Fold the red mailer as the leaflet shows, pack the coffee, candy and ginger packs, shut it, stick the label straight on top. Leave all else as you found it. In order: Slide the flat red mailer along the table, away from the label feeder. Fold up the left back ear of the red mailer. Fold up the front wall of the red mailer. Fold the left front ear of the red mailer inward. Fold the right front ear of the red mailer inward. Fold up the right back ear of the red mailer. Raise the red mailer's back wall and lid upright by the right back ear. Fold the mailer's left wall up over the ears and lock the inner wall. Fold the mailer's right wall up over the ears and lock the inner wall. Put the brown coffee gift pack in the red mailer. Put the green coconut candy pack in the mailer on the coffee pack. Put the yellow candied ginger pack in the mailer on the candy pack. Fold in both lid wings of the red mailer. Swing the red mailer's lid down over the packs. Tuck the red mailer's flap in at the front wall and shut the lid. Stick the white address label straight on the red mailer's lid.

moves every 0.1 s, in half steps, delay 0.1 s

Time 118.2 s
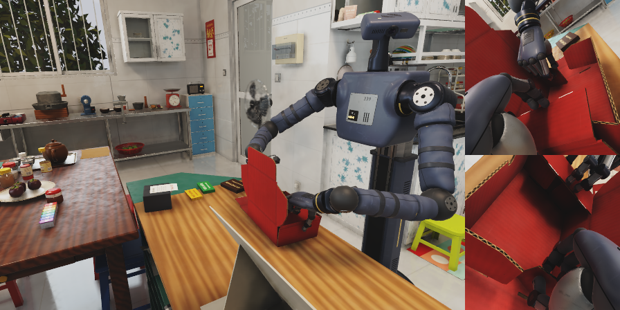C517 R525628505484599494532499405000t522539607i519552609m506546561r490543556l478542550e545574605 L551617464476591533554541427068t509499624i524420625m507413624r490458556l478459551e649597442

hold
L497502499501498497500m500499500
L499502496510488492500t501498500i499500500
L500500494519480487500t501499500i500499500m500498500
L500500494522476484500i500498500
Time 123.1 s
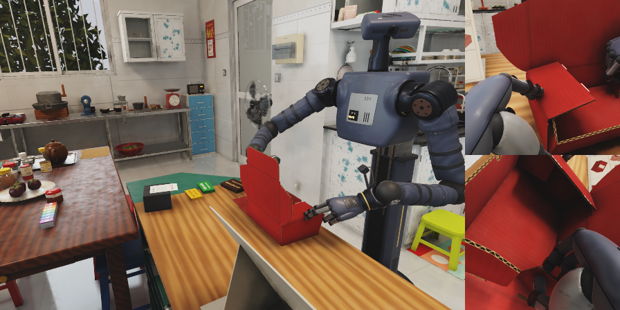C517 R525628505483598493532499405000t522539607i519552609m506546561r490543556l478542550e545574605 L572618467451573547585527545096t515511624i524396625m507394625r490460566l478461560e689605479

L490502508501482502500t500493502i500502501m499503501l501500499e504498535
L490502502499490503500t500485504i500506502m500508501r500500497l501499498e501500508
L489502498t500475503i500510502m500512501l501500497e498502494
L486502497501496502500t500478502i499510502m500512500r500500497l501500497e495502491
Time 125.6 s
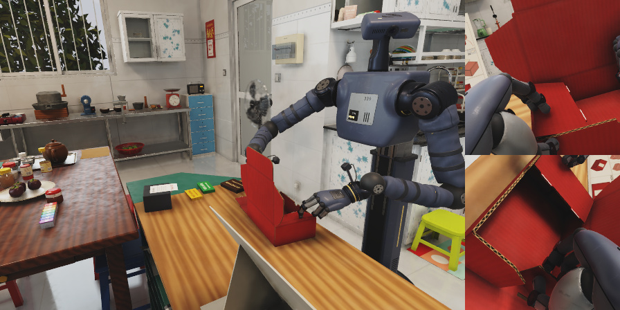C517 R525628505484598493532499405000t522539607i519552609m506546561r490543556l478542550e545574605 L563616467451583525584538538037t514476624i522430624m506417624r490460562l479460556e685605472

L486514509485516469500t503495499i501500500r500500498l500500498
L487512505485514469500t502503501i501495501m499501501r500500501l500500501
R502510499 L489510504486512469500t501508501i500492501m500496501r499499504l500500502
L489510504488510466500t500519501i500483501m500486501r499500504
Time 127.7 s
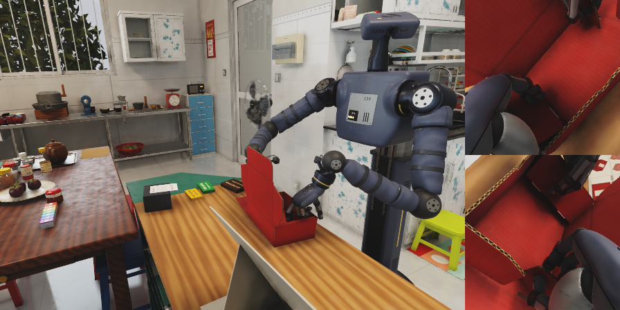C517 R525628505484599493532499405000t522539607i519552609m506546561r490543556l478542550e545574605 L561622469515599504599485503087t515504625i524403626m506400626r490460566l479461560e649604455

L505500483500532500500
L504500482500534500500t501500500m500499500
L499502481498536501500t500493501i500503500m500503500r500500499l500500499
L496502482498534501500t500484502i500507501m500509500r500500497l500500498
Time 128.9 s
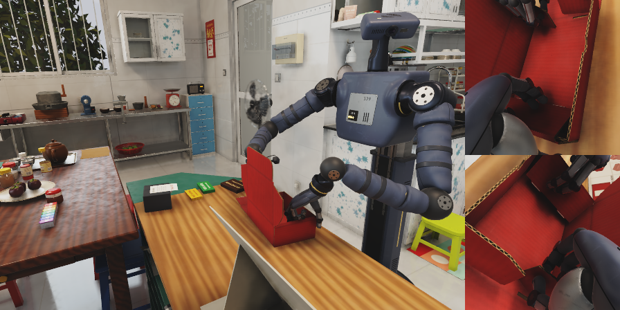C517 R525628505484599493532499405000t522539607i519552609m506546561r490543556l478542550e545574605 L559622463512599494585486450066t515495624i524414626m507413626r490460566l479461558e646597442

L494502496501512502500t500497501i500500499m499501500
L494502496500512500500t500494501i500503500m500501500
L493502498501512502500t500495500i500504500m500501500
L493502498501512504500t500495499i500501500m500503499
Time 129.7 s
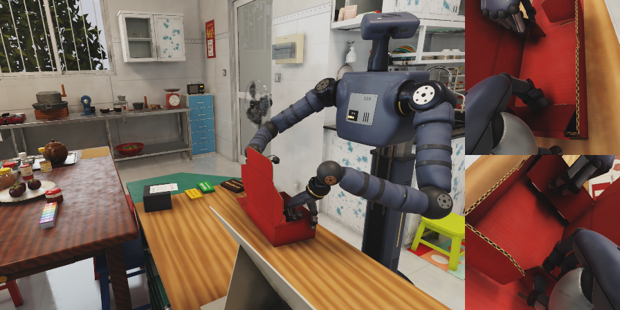C517 R525628505484599493532499405000t522539607i519552609m506546561r490543556l478542550e545574605 L557623462507600494574491434054t515486625i524417626m506416625r490460564l478461558e644595440

L494502496503514503500
L494502496503514503500r500499499
L493502498504516505500
L493504498504518505500l501500500
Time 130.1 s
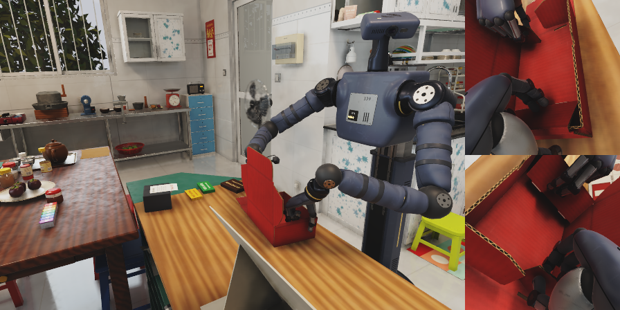C517 R525628505484599493532499405000t522539607i519552609m506546561r490543556l478542550e545574605 L555623462504600496567494426053t515485624i524417626m507417625r490459563l478460556e643594439

L495506498504522505500
L495508498503528508500
L494508496503530508500
L492508496503532508500
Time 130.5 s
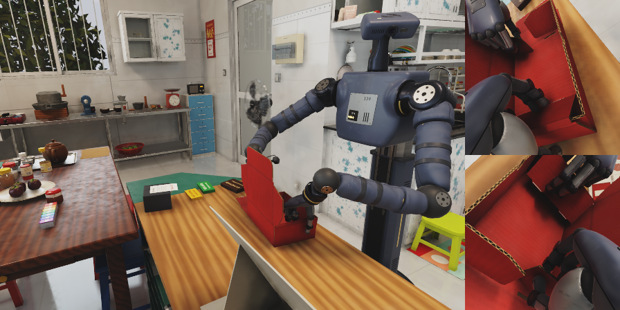C517 R525628505484599493532499405000t522539607i519552609m506546561r490543556l478542550e545574605 L554624462498600498552499415053t515485624i524417626m506417625r490459563l479460557e641593438

L493508498503532508500t500495500i500505500m500505500
L495506498503528508500
L497504497t500495500i500505500m500505500
L499502498501504502500t500496500i500505500m500505500
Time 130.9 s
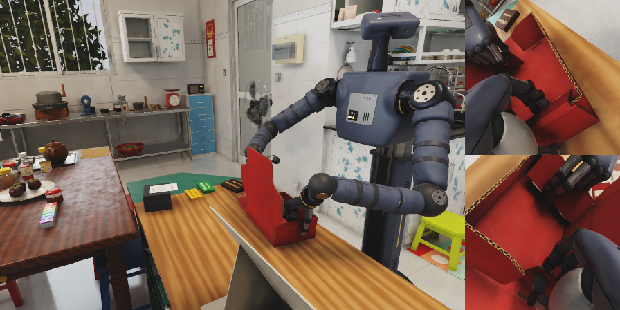C517 R525628505484599493532499405000t522539607i519552609m506546561r490543556l478542550e545574605 L553625461493600501533503406046t515482624i524420626m506420625r490459562l479460556e638591437

L499502498t500496499i500506499m500505499
Lt500496499
Lt500496499i500505499m500504499
Rt500522482 Lt500497500i500504500m500504500
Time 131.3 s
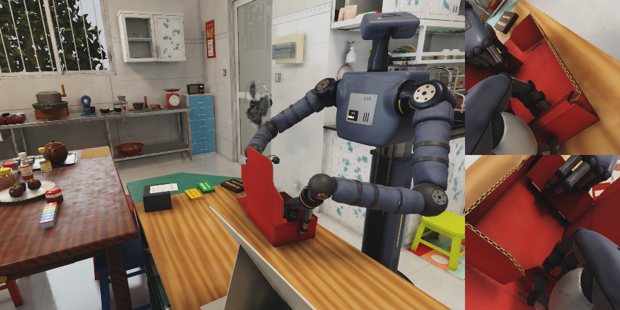C517 R525628505484599493532499405000t522539607i519552609m506546561r490543556l478542551e545574605 L553625461492600501532503405037t515477623i524424625m506425624r490459562l479460556e638591437

hold
Lt500498500i499504500
Lt500496500i499504500m500503500
Lm500503500
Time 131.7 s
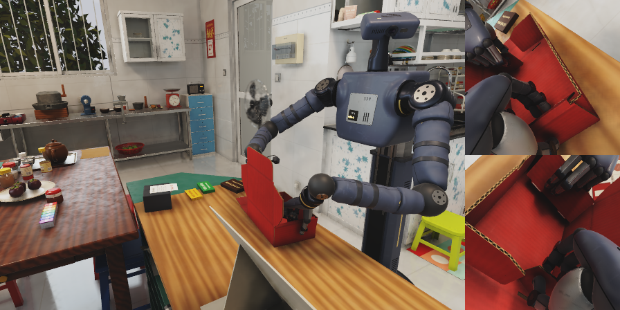C517 R525628505484599493532499405000t522539607i519552609m506546561r490543556l478542551e545574605 L553625461492600501532503405034t515476624i524426625m506427625r490459562l479460556e638591437

Li500504500m500503500
Lt500494499i500505499m500504499
Lt500492498i500505499m500505499
Lt500491498i500505499r500500499
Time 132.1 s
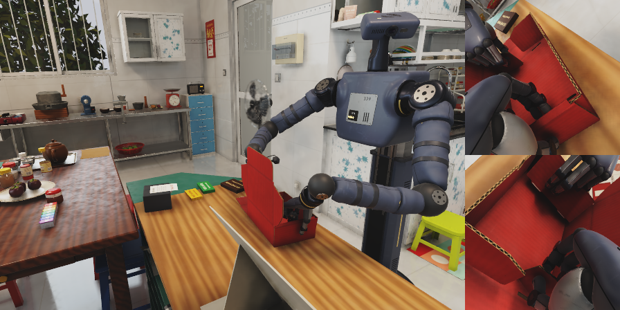C517 R525628505484599493532499405000t522539606i519552609m506546561r490543556l478542551e545574605 L553625461492600501532503405030t515474624i523429625m507430625r490459562l479460556e638591436

Lt500490497i500505499m500504499l500500499
Lt501489497m499504499r500500498
Lt501488497i500505499m499505499l500500498
Lt501487497i499505499r500500498l500499498
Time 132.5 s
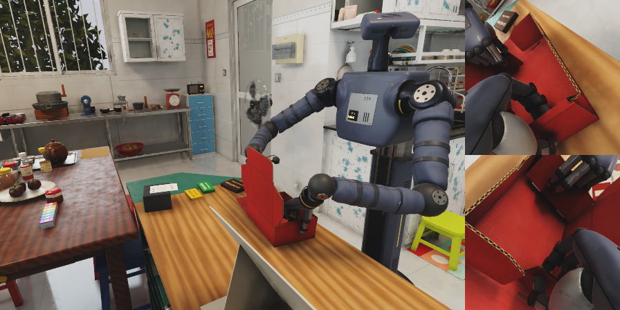C517 R525628505484599493532499405000t522539606i519552609m506546561r490543556l478542550e545574605 L553625461492600500532503405026t515473623i524431625m506432624r490458561l479460556e638591436

Lt501486497i499506499m500505499r499499497l500499498
Lt501487497l500499498
Lt501486496m500505498r500499498l500499498
R500508500 L499500503497500499500t501483495i499507499m500507498r500499498
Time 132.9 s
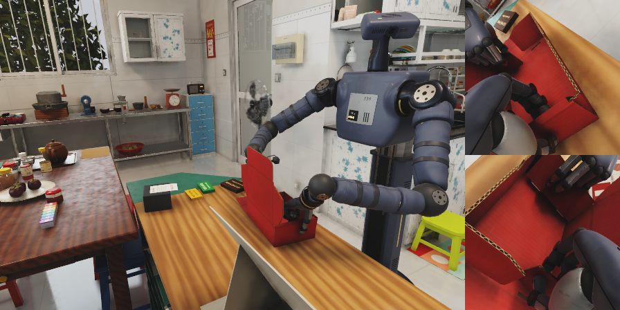C517 R525628505484599493532499405000t522539606i519552609m506546561r490543556l478542550e545574605 L553625461492600501533503406024t515472624i523433625m506433625r490458558l478459553e638591436

L498500501495500498500t501481494i499508498m500508497r500500499
R499506498 L498500501495500498500t502480494i499509498m500509497
R497504499 L496500501495500498500t502479494i499509498m500509497r500501501l501501501
L498500501495500498500t502478493i499510498m499510497
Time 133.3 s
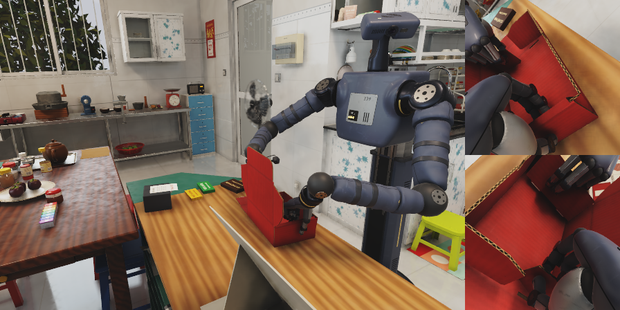C517 R525628505485599494532499405000t522539607i519552609m506546562r490543556l478542550e545574605 L553625461494600498533500406022t515471623i523434625m506434624r490458557l478458552e637591436

L498500501496500499500t502477492i499510497m499511496
L498502501496500499500t502476491i499511497
L498502501495500498500
L498502501495500498500t502474490m500512496
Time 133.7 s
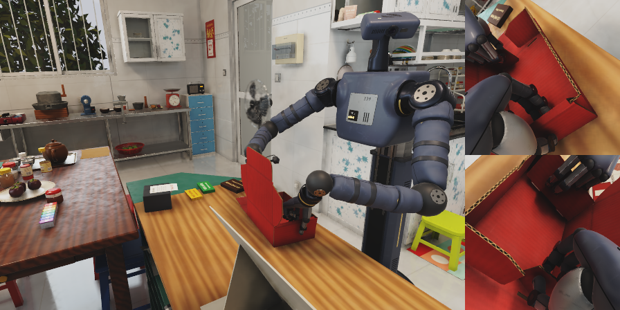C517 R525628505485599494532499405000t522539607i519552609m506546562r490543556l478542551e545573605 L553625461494600494533497406021t515470624i523434625m506434625r490458558l479459553e637590436

L498502501493500498500
L500502500493500498500t503472489i499512496m500513495
L499502498495500498500t503471488l500500499
Lt503470487i498512496r500499499
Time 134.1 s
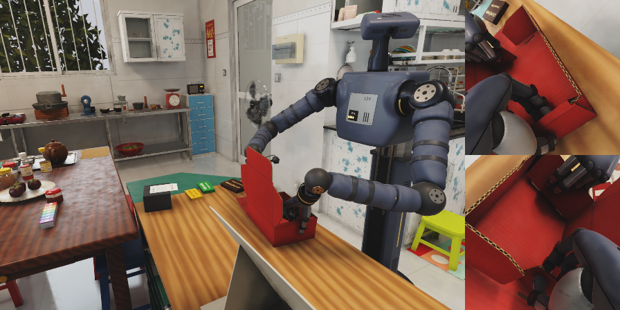C517 R525628505485599494532499405000t522539607i519552609m506546562r490543556l478542551e545573605 L553625461495599491533493406020t515470624i524435625m506435625r490458558l479459553e636590436

Lt503469487i498513496m499514494l500499499
L501502496504500501500t503468486m499515494
L502502493512500504500
L502502493515500505500t503467485i498515495m499516493r500500499
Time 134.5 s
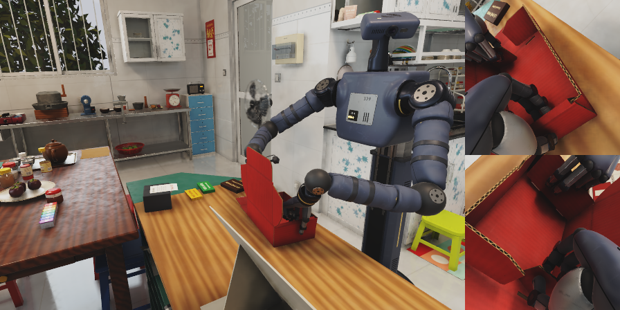C517 R525628505485599494532499405000t522539607i519552609m506546562r490543556l478542551e545573605 L553626460495600494533496406019t516469624i524435625m506434625r490457557l478458552e636590436

L502502493517502505500
L502502493517502505500t503467485i497517494m499518492l500500499
L502502493517502505500
hold
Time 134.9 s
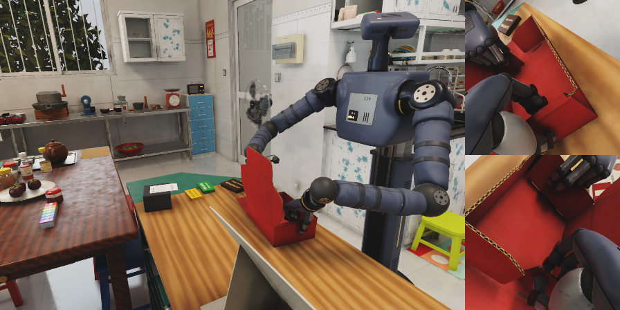C517 R525628505485599494532499405000t522539607i519552609m506546562r490543556l478542551e545573604 L553625460491599506532509406018t515467623i523434625m506434625r490457556l478458551e638591436

L501504497503500501500
hold
hold
L499506498t503475489i499515495m499515493r500500499
L499508496497500499500t502479492i499513496m499513494
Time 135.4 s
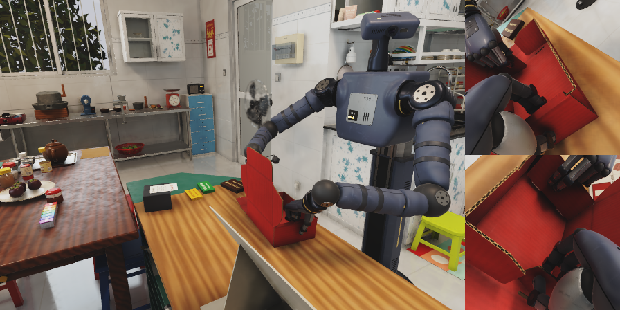C517 R525628505485599494532499405000t522539607i519552609m506546562r490543556l478542551e545573604 L553625459490599508531511406017t515467623i523434625m506434625r490457556l478458551e639591436

L499510496495498498500t501482493i499511497m499512495
L499512496495498498500t501484494i499510497m500511495
L499514496495500498500t501486495i499509497m500510496
L499516496495500498500t501487496m500509496
